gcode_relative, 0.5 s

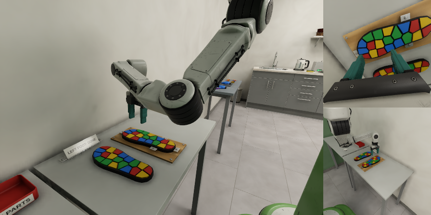R 717 46 116, 0 0 -100, -95 31 0, 69. Base. Camera 361 640 414, 35 -88 -33, -92 -38 3

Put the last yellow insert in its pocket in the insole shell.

G91 G1 X-45.4 Y-29.5 Z42.5 A0.0 B-0.2 C0.0 S69.9
